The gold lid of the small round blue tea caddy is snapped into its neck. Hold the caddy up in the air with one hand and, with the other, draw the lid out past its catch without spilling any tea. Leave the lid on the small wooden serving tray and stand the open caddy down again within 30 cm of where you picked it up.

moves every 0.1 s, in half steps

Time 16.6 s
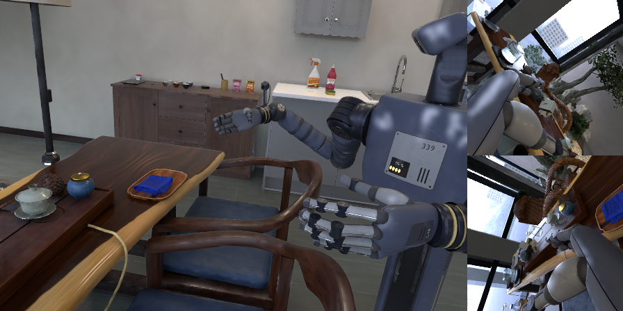C520 R502567527469492405408529528096t515488623i521606624m504606625r487607622l472604602e610605562 L538551360421495562562496579096t515512623i521394624m504394625r487393622l472396602e635619368

hold
hold
R498500494504498500500
R493500488514494503500
R485500478524490506500e465496514
R480502469533486509500e446496516
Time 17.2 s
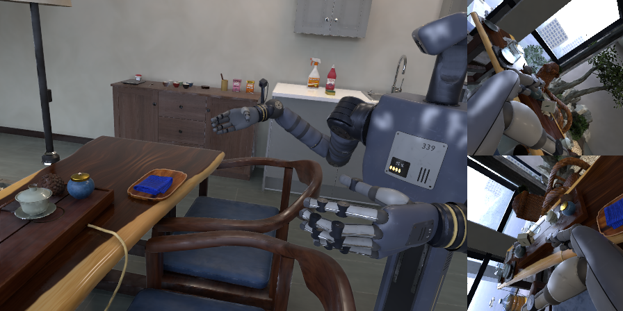C520 R500568523474504403406523526096t515488623i521606624m504606625r487607622l472604602e606604564 L538551360421495562562496579096t515512623i521394624m504394625r487393622l472396602e635619368

R475502463542482509500e434488523
R470500460550480513500e423478528
R467496459558478516500e414472527
R463494461563478519500e404466522
R461490466568478521500e400458519
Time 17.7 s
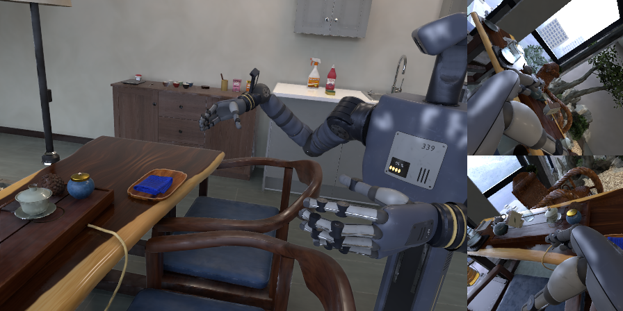C520 R492569513489551415401498512096t515488623i521606624m504606625r487607622l472604602e584598570 L538551360421495562562496579096t515512623i521394624m504394625r487393622l472396602e635619368

R461482470569480523500e400448513
R461474477569482523500e402442508
R463466482567484523500e406438502
R465460486564488522500e415436496
R469454491560492522500e424436491
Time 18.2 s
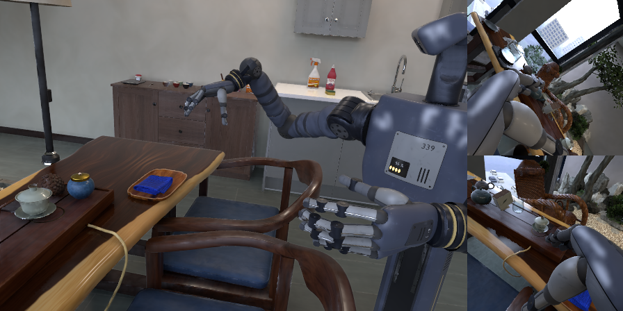C520 R481562509484590459403477488096t515488623i521606624m504606625r487607622l472604602e558582572 L538551360421495562562496579096t515512623i521394624m504394625r487393622l472396602e635619368

R474452493553494520500e436440489
R479454495543496518500e448446488
R483458496535498514500e459454488
R490466495526498511500
R495478498516498507500
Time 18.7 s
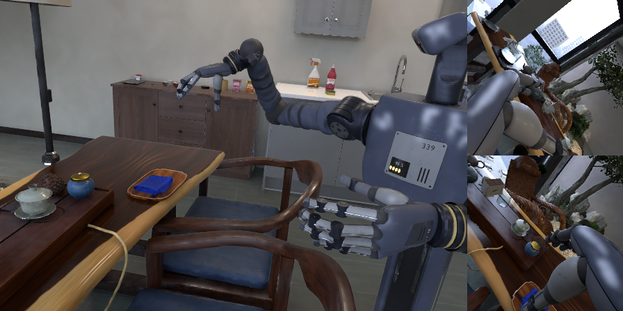C520 R476551509472595491408470476096t515488623i521606624m504606625r487607622l472604602e544568569 L538551360421495562562496579096t515512623i521394624m504394625r487393622l472396602e635619368

R498490501508500503500
hold
hold
hold
hold
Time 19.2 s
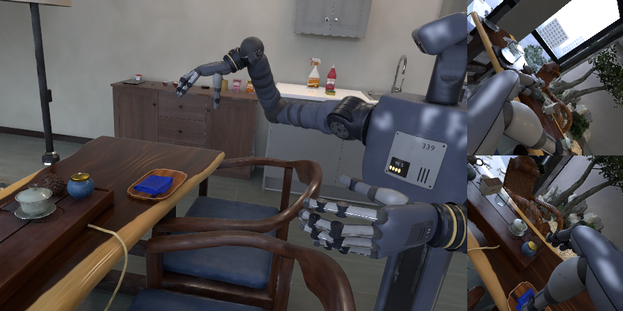C520 R476551510471595493408470475096t515488623i521606624m504606625r487607622l472604602e543567569 L538551360421495562562496579096t515512623i521394624m504394625r487393622l472396602e635619368

R497500499
R496502500
R491504499499500498500
R487508501e493506494
R483510500498500501500
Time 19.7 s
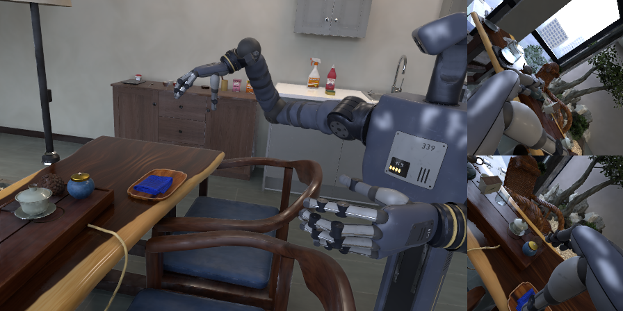C520 R473552509471596493408471475096t515488623i521606624m504606625r487607622l472604602e543567568 L538551360421495562562496579096t515512623i521394624m504394625r487393622l472396602e635619368

R477512500496502501500
R475516501497502499500e493508494
R470518501497500499500e489512489
R465520498e489512489
R463524497498500501500e493512492
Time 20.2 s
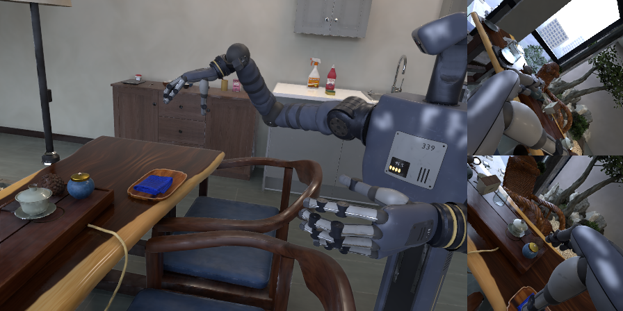C520 R465557509472596491407471476096t515488623i521606624m504606625r487607622l472604602e541570566 L538551360421495562562496579096t515512623i521394624m504394625r487393622l472396602e635619368

R461528498e493512492
R458530497e489516487
R455532496e489516487
R454536492e485514484
R453540490501500502500e485514482
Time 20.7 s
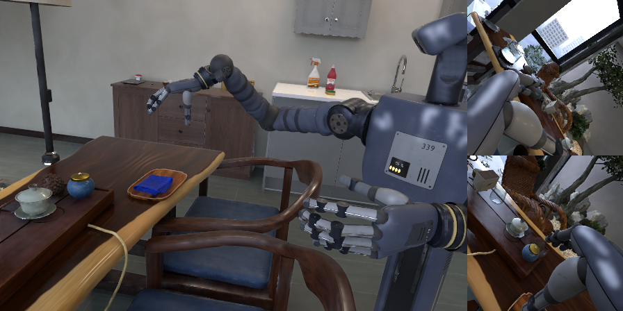C520 R453566508472595491407470477096t515488623i521606624m504606625r487607622l472604602e538573563 L538551360421495562562496579096t515512623i521394624m504394625r487393622l472396602e635619368

R452540486503500503500e485514482
R450542487503498503500e481512479
R449544485506498504500e481512479
R452544480508498503500e481512477
R453544479508496505500e481510477
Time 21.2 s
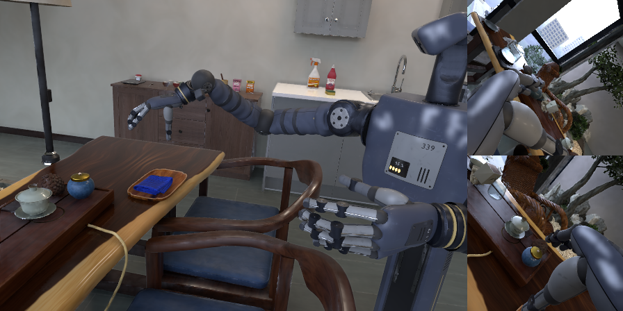C520 R439578504470595495409469473096t515488623i521606624m504606625r487607622l472604602e533576557 L538551360421495561562496579096t515512623i521394624m504394625r487393622l472396602e635619368

R453542478511496506500e480508476
R453542478513496506500
R455540477514494508500e477502474
R457538478514494509500e478498476
R457532478516494509500e480496476
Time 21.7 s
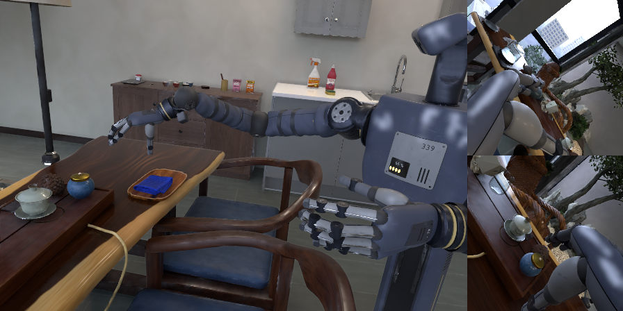C520 R426589498463593506412468464096t515488623i521606624m504606625r487607622l472604602e527577551 L538551360421495561562496579096t515512623i521394624m504394625r487393622l472396602e635619368

R460528479519494510500e480494476
R461524483520492512500e478490476
R462520485520492512500e481488479
R465516488520492512500e482484481
R466512490520492512500e482482481
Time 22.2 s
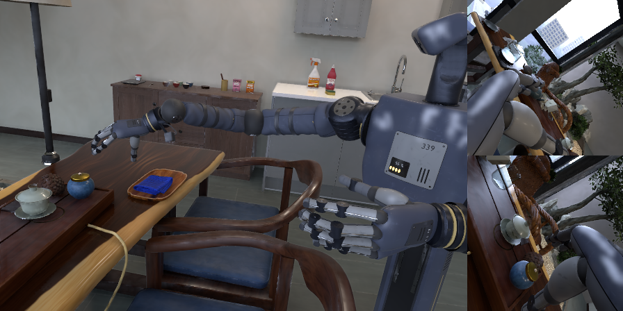C520 R415594494454586520418467452096t515488623i521606624m504606625r487607622l472604602e521574544 L538551360421495562562496579096t515512623i521394624m504394625r487393622l472396602e635619368

R467506493521494511500e484484481
R470502494521494511500e484484481
R471498498520494512500e488484485
R472494500520494512500e490486487
R475494501519494510500e490486487
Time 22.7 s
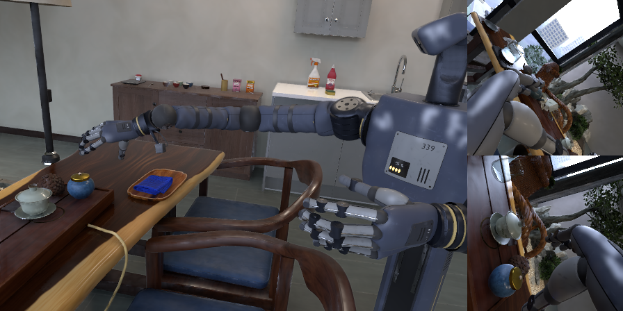C520 R406594494444576533425470441096t515488623i521606624m504606625r487607622l472604602e517569539 L538551360421495562562496579096t515512623i521394624m504394625r487393622l472396602e635619368

R478492504517494511500e490480491
R481490505514496509500e493480494
R481488507514496508500e495490491
R485490506514496508500e495492493
R487492505511498506500e496488495
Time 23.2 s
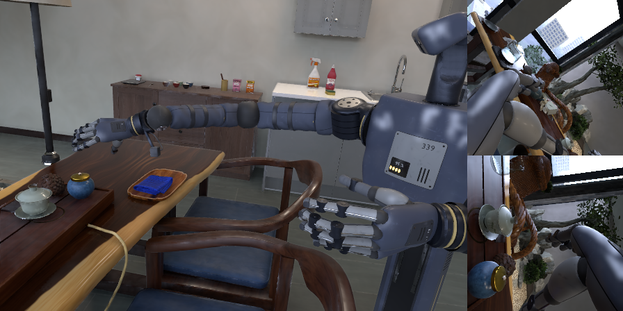C520 R401591496437566541430473434096t515488623i521606624m504606625r487607622l472604602e515565537 L538551360421495562562496579096t515512623i521394624m504394625r487393622l472396602e635619368

R490490506508498505500e497490497
R493492503506498504500e499494498
R494496502505500502500e499494496
R498498501503500501500
hold
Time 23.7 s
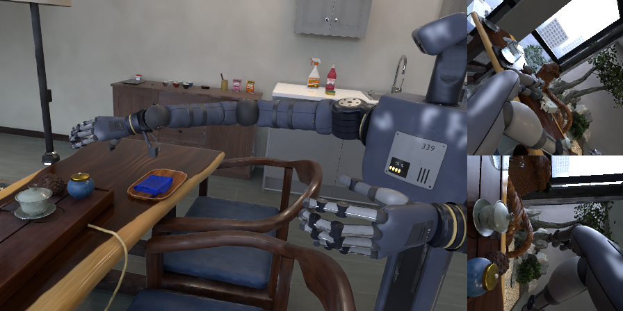C520 R399589497435562543431474433096t515488623i521606624m504606625r487607622l472604602e514563536 L538551360421495562562496579096t515512623i521394624m504394625r487393622l472396602e635619368

hold
hold
hold
R500506500e500508500 L500506500e500506500
R500520500e500522500 L500520500e500522500
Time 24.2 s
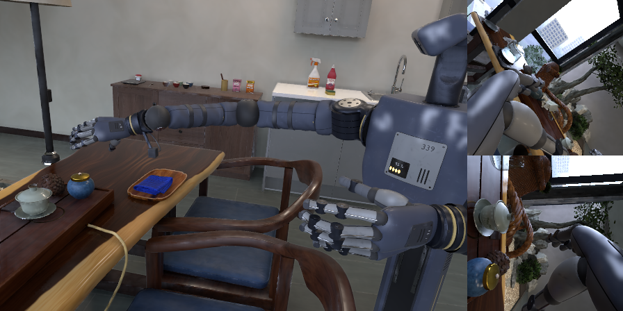C520 R399591497435562543431474433096t515488623i521606624m504606625r487607622l472604602e514564536 L538552360421495562562496579096t515512623i521394624m504394625r487393622l472396602e635619368

R500536500e500536500 L500538500e500536500
R500548500e500544500 L500548500e503546503
R500552500e500546500 L500550500e506546504
R500546500e500542500 L502544499e503542503
R500538500e500538500 L502538499e500540500
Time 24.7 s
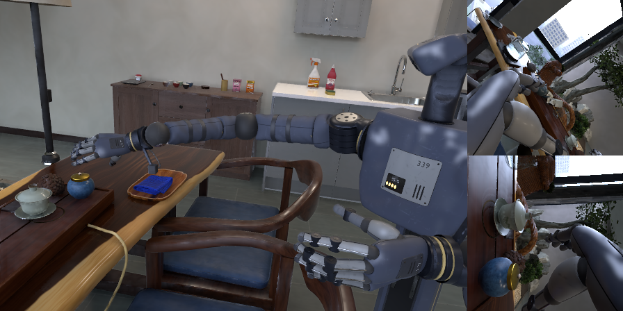C520 R399603497435562543431474433096t515488623i521606624m504606625r487607622l472604602e514575536 L538565360421495562562496579096t515512623i521394624m504394625r487393622l472396602e636631369

R500536500e500538500 L500538500e497540499
R500534500e500540500 L500534500e497538497
R500522500e500532500 L500522500e493528494
R502508499
hold
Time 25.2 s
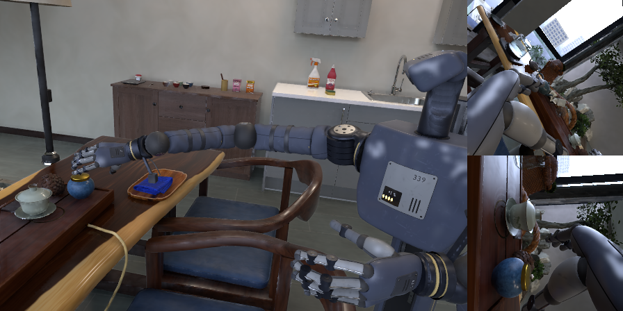C520 R399609497435562543431474433096t515488623i521606624m504606625r487607622l472604602e514584536 L538571360421495562562496579096t515512623i521394624m504394625r487393622l472396602e635639368

hold
hold
hold
hold
hold
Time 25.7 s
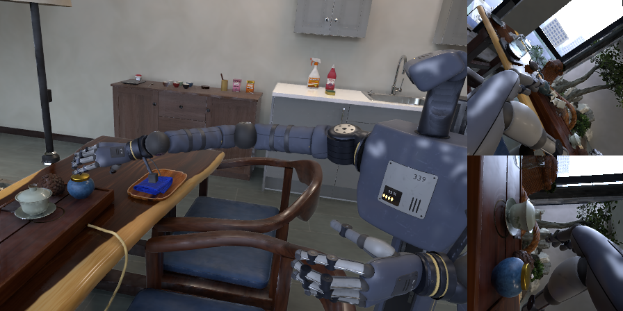C520 R399609497435562543431474433096t515488623i521606624m504606625r487607622l472604602e514583536 L538571360421495562562496579096t515512623i521394624m504394625r487393622l472396602e635639368

R500498500e500504500 L500506500e500506500
Re500510500 L500516500e500516500
Re500516500 L500524500e500524500
Re500520500 L500528500e500530500
Re500522500 L502530499e500532500
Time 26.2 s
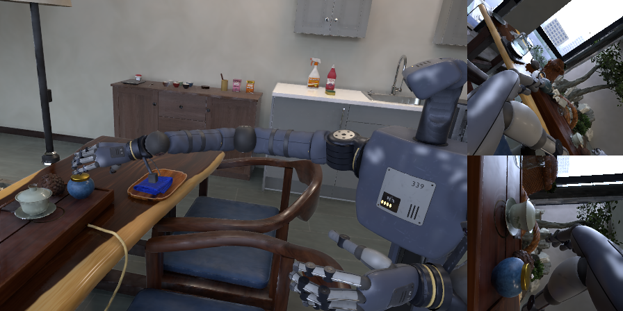C520 R399609497435562543431474433096t515488623i521606624m504606625r487607622l472604602e514587536 L538577360421495562562496579096t515512623i521394624m504394625r487393622l472396602e635644368

Re499522498 L500528500e500530500
R500500500e499518498 L500522500e499524498
Re500512500 L500514500e500516500
hold
hold
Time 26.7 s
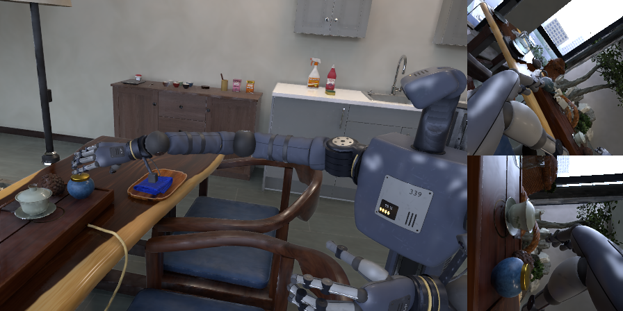C520 R399609497435562543431474433096t515488623i521606624m504606625r487607622l472604602e514591536 L538581360421495562562496579096t515512623i521394624m504394625r487393622l472396602e635649368

hold
L500502500
hold
hold
R493510505t500501500r500496500l500498501
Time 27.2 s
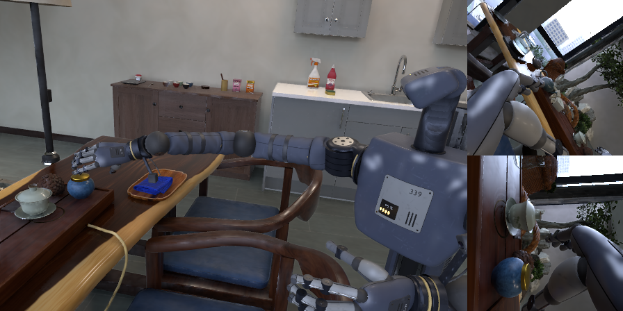C520 R399610497435562543431474433096t515488623i521606624m504606625r487607622l472604602e514591536 L538581360421495562562496579096t515512623i521394624m504394625r487393622l472396602e635649368

R483524511t500510503i500495502m500497501
R470540518t500503501i500497501m500497500r500497500
R462550523t500512503i500495501m500497500
R457550527t500498499i500499500
R457546527i500501500m500499500l500499501
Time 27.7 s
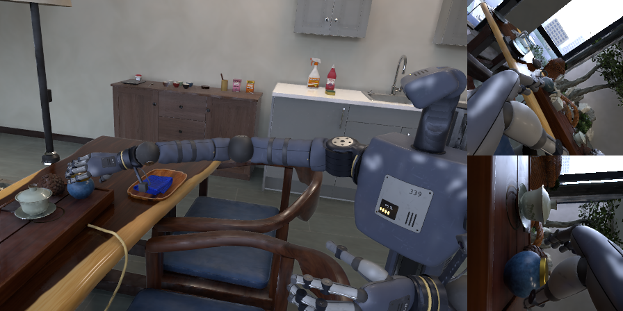C520 R389621503435562543431474433091t515496625i521601625m504603625r488603622l472602603e512594529 L538581360421495562562496579096t515512623i521394624m504394625r487393622l472396602e635649368

R466536524
R474524516
R481516512
R485512510
R492508507l500501500
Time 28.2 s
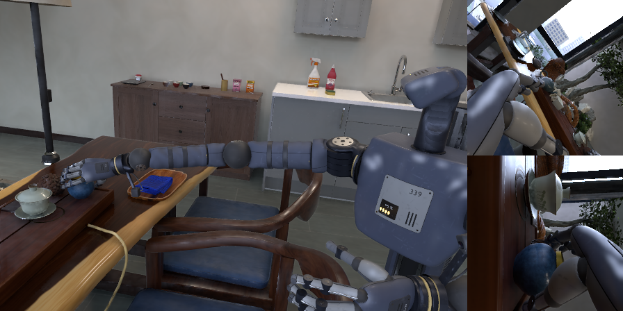C520 R383627507435562543431474433096t515492624i521603625m504603626r488603622l472601604e509595519 L538581360421495562562496579096t515512623i521394624m504394625r487393622l472396602e635649368

hold
R500500500
hold
hold
hold
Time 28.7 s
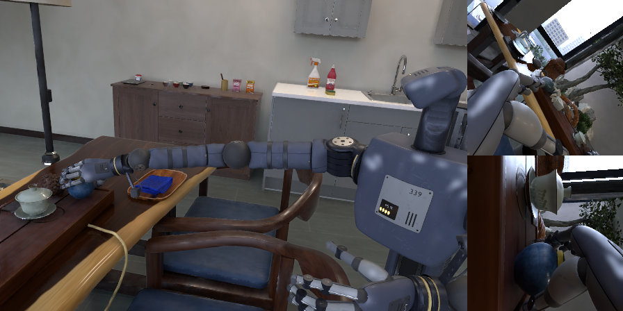C520 R383627507435562543431474433096t515492624i521603625m504603626r488603622l472600604e508595518 L538581360421495562562496579096t515512623i521394624m504394625r487393622l472396602e635649368

Rt500507501i500496500m500496500r500495500l500495502
hold
Ri500496500m500496500r500495500l500495502
Rt500504500i500496500m500496500r500495500l500494502
Rt500504500i500495500m500496500r500495500l500494501
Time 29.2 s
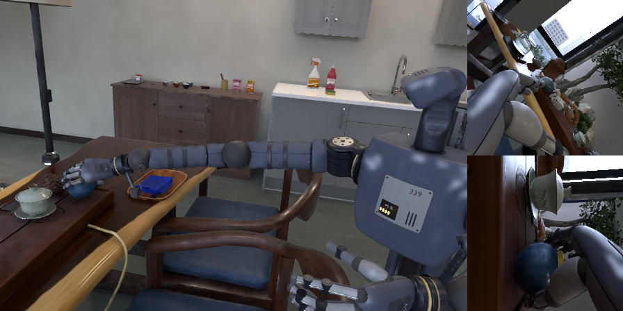C520 R383627507435562543431474433082t515499625i521596626m504597626r488596622l473588609e508595518 L538581360421495562562496579096t515512623i521394624m504394625r487393622l472396602e635649368

Rm500495500r500495500l499496500
Rt500499500i500496500m500495500r500495500l499500499
Ri500496500m500495500r500495500l499502499
Ri500495500m500495500r500495500l499503498
Ri500501500m500495500r500495500l499503498
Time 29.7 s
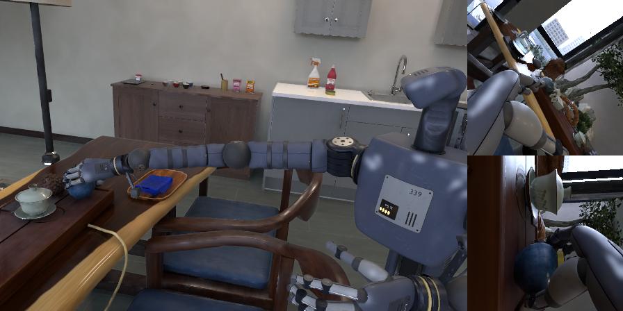C520 R383627507435562543431474433077t515498625i521591625m504590626r488588622l473583611e508595518 L538581360421495562562496579096t515512623i521394624m504394625r487393622l472396602e635649368

Rm500495500r500495500l499506498
Rt500504500i500498500m500500499r500497500l499508498
Rt500520501i500488500m500496499r500499500l499507498
Rt501535498i500480499m500492499l499504499
R502494499t502541496i499478499m500489499
